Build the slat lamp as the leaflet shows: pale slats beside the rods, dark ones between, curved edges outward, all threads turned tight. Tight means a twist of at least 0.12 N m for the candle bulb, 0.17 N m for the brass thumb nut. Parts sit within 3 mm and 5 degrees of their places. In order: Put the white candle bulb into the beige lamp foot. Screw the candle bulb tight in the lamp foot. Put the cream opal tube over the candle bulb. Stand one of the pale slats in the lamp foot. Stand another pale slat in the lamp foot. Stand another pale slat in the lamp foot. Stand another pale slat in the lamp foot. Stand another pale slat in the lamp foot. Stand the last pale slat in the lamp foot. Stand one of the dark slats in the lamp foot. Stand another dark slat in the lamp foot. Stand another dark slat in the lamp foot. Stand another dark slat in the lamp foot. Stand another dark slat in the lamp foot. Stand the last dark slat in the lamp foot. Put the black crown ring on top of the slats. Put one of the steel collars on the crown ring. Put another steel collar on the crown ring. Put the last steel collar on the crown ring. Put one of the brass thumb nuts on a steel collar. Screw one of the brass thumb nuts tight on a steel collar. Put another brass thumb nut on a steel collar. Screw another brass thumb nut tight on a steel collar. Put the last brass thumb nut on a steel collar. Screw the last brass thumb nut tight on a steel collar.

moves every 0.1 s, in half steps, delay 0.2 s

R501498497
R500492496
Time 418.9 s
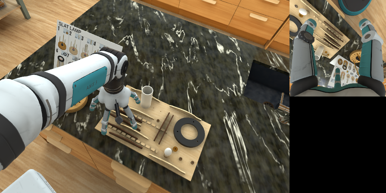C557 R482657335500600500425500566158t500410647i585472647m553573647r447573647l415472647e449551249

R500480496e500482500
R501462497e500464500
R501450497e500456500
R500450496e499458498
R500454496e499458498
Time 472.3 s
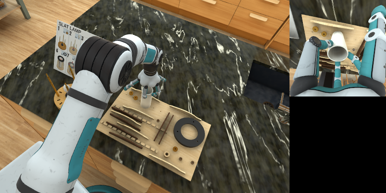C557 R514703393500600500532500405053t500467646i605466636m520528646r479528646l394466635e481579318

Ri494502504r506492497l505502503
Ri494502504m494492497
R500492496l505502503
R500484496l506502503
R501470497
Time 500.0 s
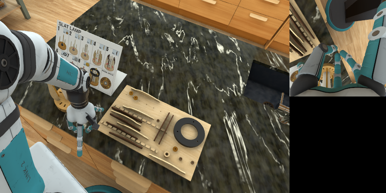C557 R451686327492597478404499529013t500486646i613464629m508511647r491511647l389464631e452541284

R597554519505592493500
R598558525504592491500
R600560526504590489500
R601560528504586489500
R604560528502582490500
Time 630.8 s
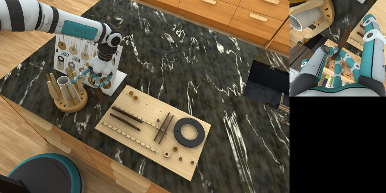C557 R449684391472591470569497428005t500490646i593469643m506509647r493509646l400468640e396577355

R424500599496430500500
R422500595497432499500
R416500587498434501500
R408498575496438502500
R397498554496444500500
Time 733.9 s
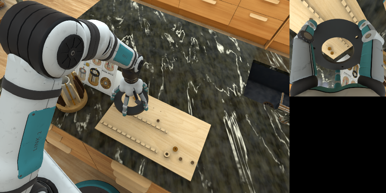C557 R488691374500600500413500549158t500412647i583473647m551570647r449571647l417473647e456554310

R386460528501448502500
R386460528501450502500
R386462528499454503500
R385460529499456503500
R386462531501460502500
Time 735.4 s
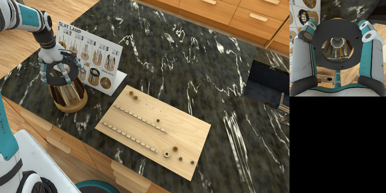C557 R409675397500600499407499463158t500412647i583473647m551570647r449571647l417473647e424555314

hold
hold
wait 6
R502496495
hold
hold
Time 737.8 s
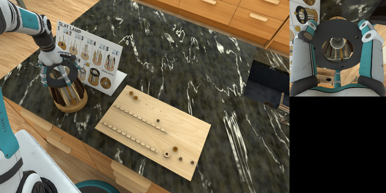C557 R409680397500600500408500461158t500412647i583473647m551570647r449571647l417473647e423556316

R500506496502500499500
R501506497
R501504497
hold
hold
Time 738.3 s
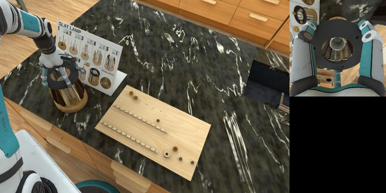C557 R409682397501600500408501461158t500412647i583473647m551570647r449571647l417473647e423557317

R500498496
hold
hold
hold
hold
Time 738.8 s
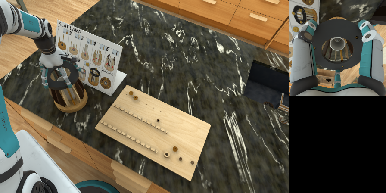C557 R409682397501600500408501461158t500412647i583473647m551570647r449571647l417473647e423557317

R501504497
R501512497i478507505m486481505r512485504l523508505
R501514497
R501510497
R501506497
R500506496
R500506496
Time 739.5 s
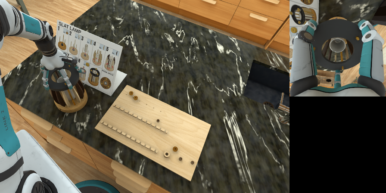C557 R409686397501600500408501461158t500412647i583473647m551570647r449571647l417473647e423559318

R500504496
hold
hold
R501498497
hold
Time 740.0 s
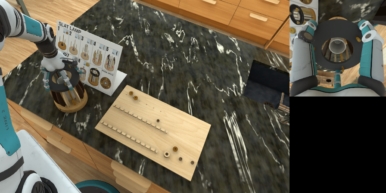C557 R409687397501600500408501461158t500412647i583473647m551570647r449571647l417473647e423559319

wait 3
Rt500507502i489504503m493491503r506492503l512504503
Rt500501500i500500501m500500501r500500501l500500501
Rt500499500i501500500m500501500r500501500l499500500
hold
Rt500499500i500499500m500500501r500499500l500500501
Rt500499500i501499500m501500500r499500500l499500500
Rt500495498i505498498m503503498r497503498l496498498
Rt500492495i508498495m505506495r494507494l493497495
Rr495506495l493497495
Rm503505497
Rr499502499
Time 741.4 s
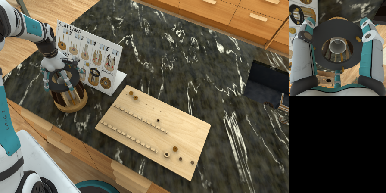C557 R409687397501600500408501461158t500405644i590471644m556576644r444576644l410471644e423559319

hold
hold
hold
R500482496
R500456496
R500438496499500503500
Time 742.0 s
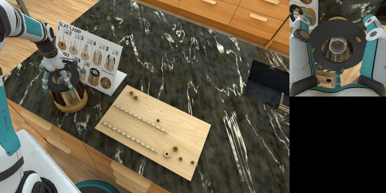C557 R409686397501600500408501461158t500402642i593470642m558580642r442580642l407469641e423559318

R501434497
R502450499499500503500
R499476498
hold
hold
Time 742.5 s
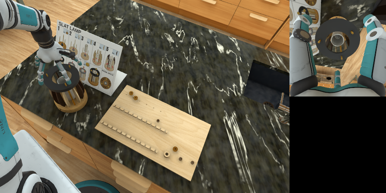C557 R409674397499600500408499461158t500402642i593470642m558580642r442580642l407469641e424554313

hold
Ri501499500l499500500
Rt500502502i506498497m498498502r501498502l494499498
Rt500505503i510497495m497496503r503496503l490497495
Rt500507504i514496492m496494504r504494504l487496492
Rt500506503i511496493m496495503r504494503l490496493
Rt500504502i509497493m497496502r503496502l492497494
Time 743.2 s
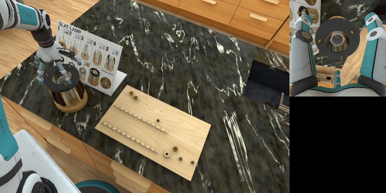C557 R409674397499600500408499461158t500405644i600467638m556577644r444577643l400468639e424554313

Ri505498495l494498495
Rl495499496
Rr500500501
R520498486500504500500t500503500i503499497m498497500r503496501
R552498470500508500500t500507500m496494500r505493500
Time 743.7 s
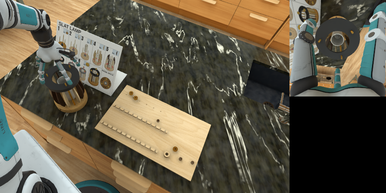C557 R409674397499600500408499461158t500410647i610464632m553573646r447573646l388464630e424554313

R582496454500512500500t500510500m494492500r507490500
R597496444500518500500t500511500m494491500r507491500
R605496441500522500500t500509500m494491500r506491500
R606498440500524500500t500507500m494491500r506491500
R606498440499526498500t500505500m493491500r507491500
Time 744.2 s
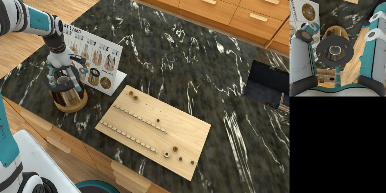C557 R427674387498600500404498471139t500422647i610464632m546563647r455562647l387464629e433548305

R606498440499528498500t500505500m493491500r507491500
R606498440499530498500t500507500m493491500r507491500
R606498440499530498500t500508500m493490500r507490500
R606498440499532498500t500508500m493490500r507490500
R606498440499534498500t500508500m493490500r507490500
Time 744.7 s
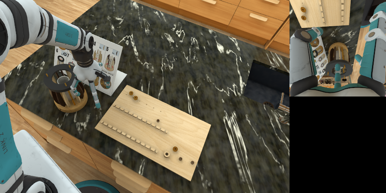C557 R456674371498600500400498497110t500432647i610464632m536550647r465549647l387464629e443543296

R606498440499534498500t500508500m493491500r507490499
R608498439499534498500t500509500m493490496r507490495
R606504440499534498500t500509500m493490492r507490491
R605514441500536500500t500510500m493491490r506491489
R601530443499536498500t500510499m494492489r506492490
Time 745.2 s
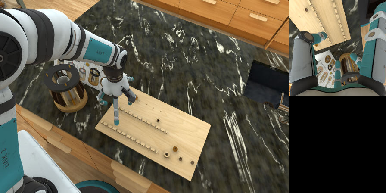C557 R485674355498600500404498528078t500445647i610464632m526535645r475534644l387464629e452541289

R598546446499536498500t500511495m494492493r506492494
R591560450501534497500t500511491m494492496r506492497
R586570452501534497500t500511488m494492499r504495499
R582574454499534498500t500511491m497495500r503496500
R582576454499532498500t500511494m497496500r503496500
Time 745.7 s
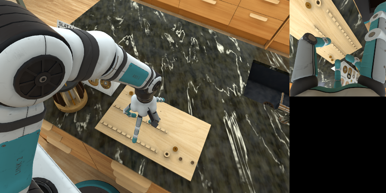C557 R509684342498600501417498555048t500460642i610464632m517523633r484522633l387464629e464546291

R581576452499530498500t500509498
R581576452501530497500t500507499
R582578454501528497500t500505500
R582578454499526498500t500502499m499499499
R580576455499524498500t500503498i501500499m498497498r502498498l502500501
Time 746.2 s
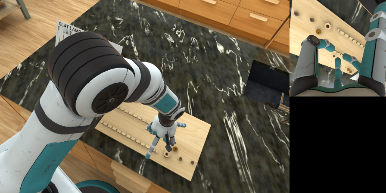C557 R533706329499600501439499579028t500476633i610464631m512517633r488517633l387464629e488562294

R579574456501522497500t500500499i502499498m500499500r501500500l500499500
R571568460501518497500t500502499m499499499r501499499l501500501
R561556465500514500500t500503499i499500500m498498499r501498499l505502504
R540538478500508500500t500504498i495502504m498497498r502497498
R517516489t500500501i503499497m501501501r499501501l499500499
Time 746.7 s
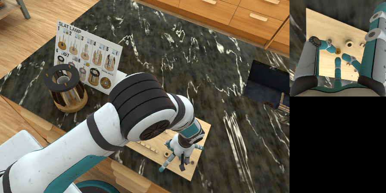C557 R554726317499600501456499590024t500479631i611464631m511516632r489516632l388463629e504581291

Ri503499498
Rt500498502i506498495l495498496
Ri504499497
Ri504499496
hold
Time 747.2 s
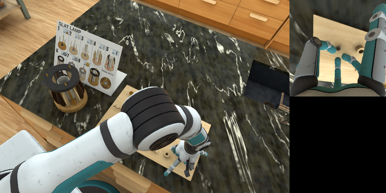C557 R558730315499600501458499591024t500480632i610464632m512516632r489516632l387463629e506583290

Ri503499497
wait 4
R498498501
hold
hold
hold
R496510500499500498500
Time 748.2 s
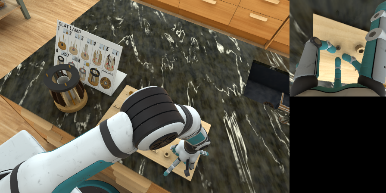C557 R558730316499600501458499591024t500480632i611464631m512516632r488516632l387463629e506583290

R495520498
R495524498499500498500
R496522497
R497520499
R497518499
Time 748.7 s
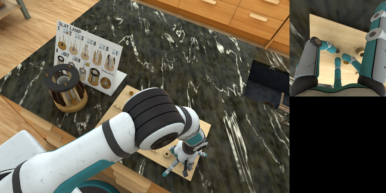C557 R557735316500600500458500591024t500480632i611464631m512516632r488516632l387463629e507586292

R497514499
R499506498
hold
Rt500501500m499499500r500499500
Rt500504500m497497500r502496500
hold
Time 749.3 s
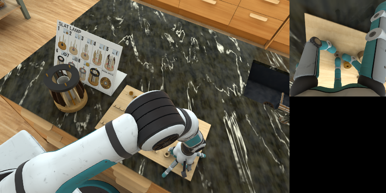C557 R557738316500600500458500591024t500480632i611464631m512516632r489516632l387463629e508589292

Rt500504501m497497501r503497501
Rt500504501m498496501r503497501
Rt500504501m498496501r503497501
Rt500499500m497496500r501498500
Rt500501498i501500499m499499498r501499498l501500501
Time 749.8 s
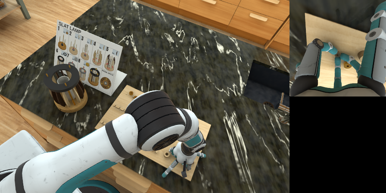C557 R557737316501600500458500591013t500485633i611464631m508512633r492512633l387463629e508589292

Rt500502498i498501502r501498498l503501503
R498498496t500504498i497501503m499499499l505502504
R498492496i496501503l505502505
R497484499i497501503m499498499
R497476499l505502504
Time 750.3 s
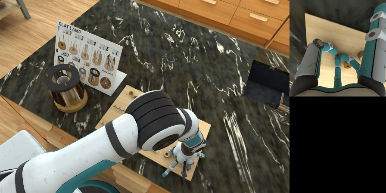C557 R557737316500600500458500591012t500485632i609465633m508511632r492511633l391465633e508589292

R497468499i496501503l504501503
R499466498i497501502
R500472500l503501502
R499484498i498501501
R499492498i497501502l503501502
